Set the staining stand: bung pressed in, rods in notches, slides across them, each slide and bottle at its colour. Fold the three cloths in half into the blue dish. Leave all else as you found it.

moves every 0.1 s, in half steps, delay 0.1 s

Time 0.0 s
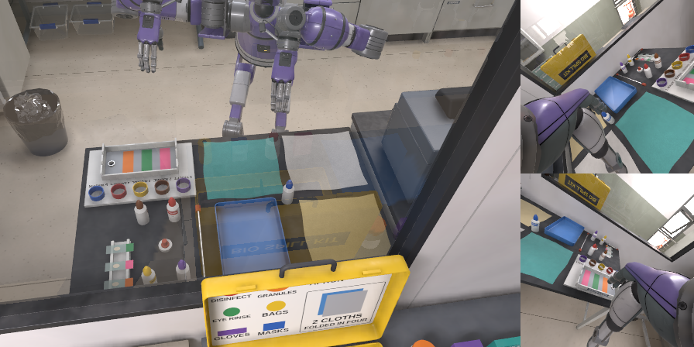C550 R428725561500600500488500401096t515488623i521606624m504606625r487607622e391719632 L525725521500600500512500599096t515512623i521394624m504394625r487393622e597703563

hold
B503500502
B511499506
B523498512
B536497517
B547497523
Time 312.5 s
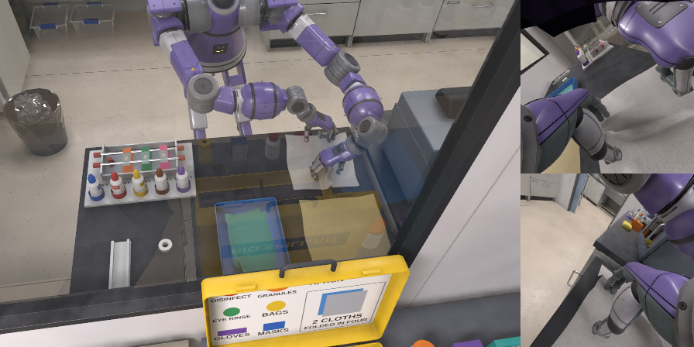C550 R566784535500600500599500514063t515508625i524586625m506586625r490540566e468728523 L570784496500600500599500513062t515492625i521415626m504415625r488414622e581733567

R502490502 L498500500
R504484502
R506482502 L498500500500502500500
R510482502
R518486502 L498502500
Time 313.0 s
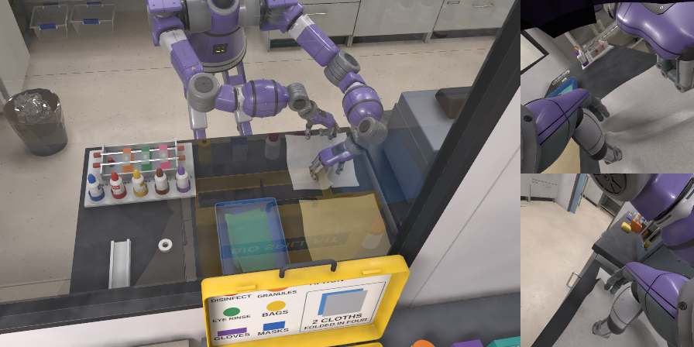C550 R566781536500600500599500514063t515508625i524586625m506586625r490540566e469727523 L569784496500600500599500513062t515492625i521415626m504415625r488414622e581733567

R526492504
R530498504 L498502500500502500500
R528504504 L498500500
R526508504 L498500500500502500500
R518516504 L498500500
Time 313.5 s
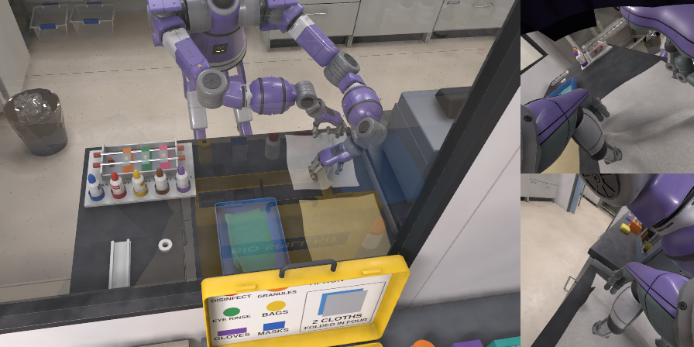C550 R573780537500600500599500514063t515508625i524586625m506586625r490540566e475726527 L569784496500600500599500512062t515492625i521415626m504415625r488414622e581734567

R508524502 L498502500500502500500
R496524498
R488520498500502500500 L498502500500502500500
R480512496500504500500 L498500500
R474508496500504500500e474498482 L496500500500502500500
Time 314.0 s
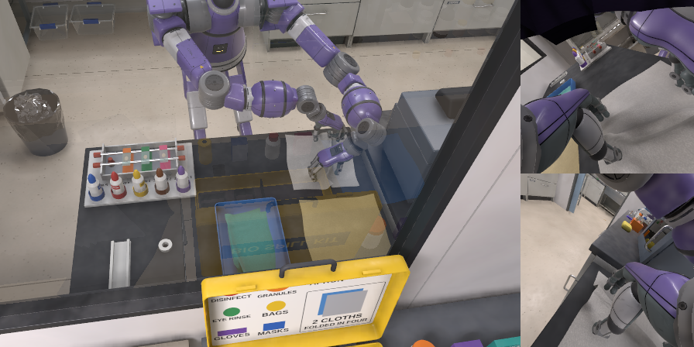C550 R573785537500600500599500513063t515508625i524586625m506586625r490540566e476729529 L568784496500600500600500510062t515492625i521415626m504415625r488414622e581734566

R472502496500504498500
R476500496500504498500
R482500496500504500500
R488500498
R494500500
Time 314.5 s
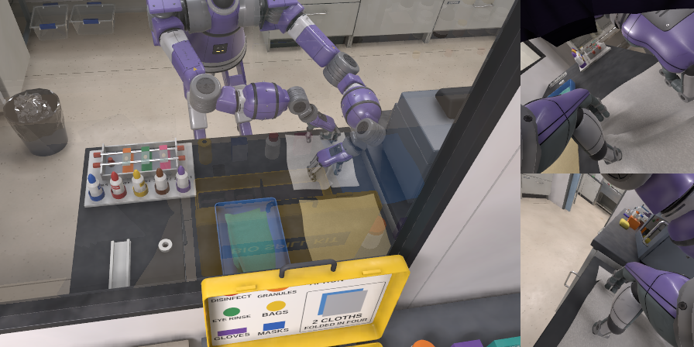C550 R567785536501600500600499509063t515508625i524586625m506586625r490540566e470729524 L568784496500600500600500509062t515492625i521415626m504415625r488414622e580734566

hold
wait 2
L500502500
R500504500 L498506500
R500508500 L498508500
R500510500 L500508500
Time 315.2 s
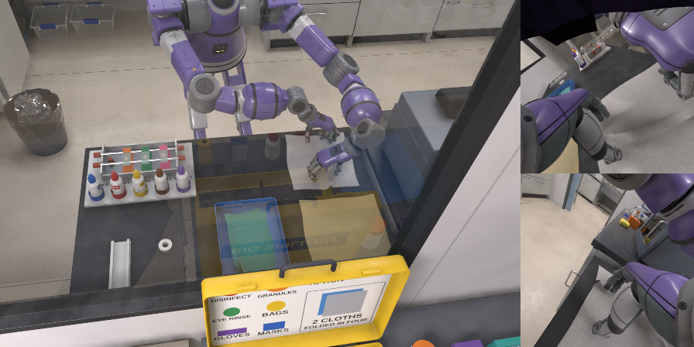C550 R567786536500600500600500509063t515508625i524586625m506586625r490540566e469729524 L568785496500600500600500509062t515492625i521415626m504415625r488414622e580734566

R500508500 L500508500
R498510500 L500508500
L500508500
L500510500
Ri500499501m500500501 L500510500
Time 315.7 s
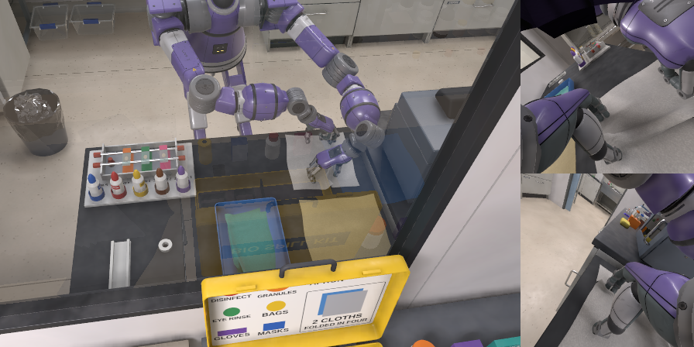C550 R567787536500600500600500510062t515508625i523586625m506585625r490540566e469730524 L568787496500600500600500509062t515492625i521415626m504415625r488414622e580735566

hold
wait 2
Rt501503500m500498500 L502508500t499500499
Rt501508500i500498500m500496500r500500498 Li501500499m500499500
Rt501511499i500497499m500495499r500500497 Lm500499501
Rr500500497
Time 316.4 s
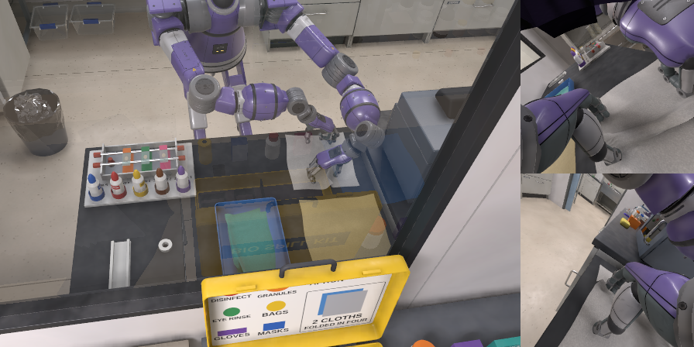C550 R567787536501600500600499510061t515509624i523585626m506585625r490540565e469730524 L568787496500600500600500509062t515492624i521415625m504415625r488414622e580735566

Rt501509500i500498500r500500497
Ri500498500m500497500r500500497 Lm500498501
Rt500506500r500500497
Rt501512499i500495500m500496500r500501498 Lt500494501i499506501m500505501r500505500
Rt502523497i499490499m500492498
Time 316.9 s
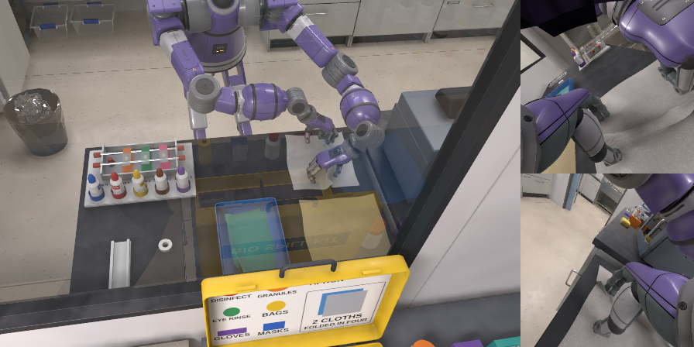C550 R566787536500600500600500509056t515510624i523583625m506579625r490540560e469730524 L568787496499600499600501509062t515492624i522415625m504415625r488414622e580735566

Rt502532494i499485498m500488497r500501498 Li500506500m500505500r500505500
Rt502529493i499485498m500488497 Lt500496500i500505500m500505500r500505500
Rt502519494i499485498m500489498r500501498 Li500505500m500501500r500505500
R498508498t501510497i499486498m500491499r500501498 Lt500496500i500505500r500505500
R498508498t500506499i500488498m500492499 Lt500496500i500505500r500505500
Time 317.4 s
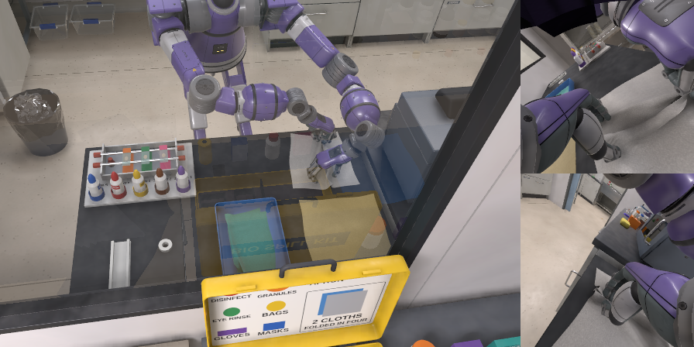C550 R567787536501600500600499510005t517545617i522567624m506563621r490542557e469730524 L568787496500600499600501509053t515488625i521423626m504417625r488423622e580735566

R498510498t500505499i500490498m500493499r500501499 Lt500495500r500505500
Rt500506499i500490498m500493499 Li500506500r500505500
Rt501507498m499493499 Lt500495500i500501500r500505500
Rt501508497i499490498m499493498 Lt500495500r500506500
Rt501509496i498489497m500491497 Lt500495500r500506500
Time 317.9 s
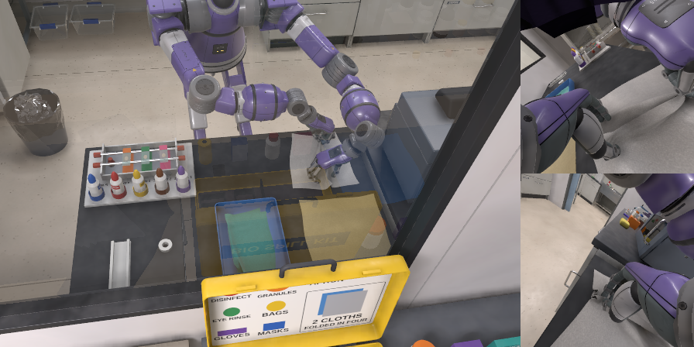C550 R567787536501600500600499509000t517548618i523561624m506557622r490543556e469730525 L568787496499600500600501509050t515485625i521424626m504417625r488431622e580735566

R496512500t501510496 Lt500494500r500506500
Ri499489497 Lr500506500
Rt501511496i499488497m499491497 Lt500493500r500506500
R496510500t501512495 Lr500506500
Ri498487496m499490496 Lt500492500r500506500
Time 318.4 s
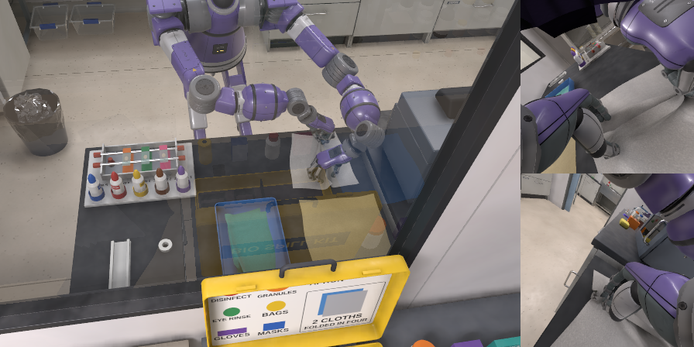C550 R567787536502600500600498509000t517548619i523560625m506556623r490543556e469730525 L568786496500600500600500509049t515484625i521423626m504417625r488441622e580735566

Rt501513494m499490495 L500508500t500491499r500506500
Ri498487495m499489495 Lt500490499r500506500
Rt501514493 Lt500490499r500506500
Lt500493500r500505499
Lt500494500
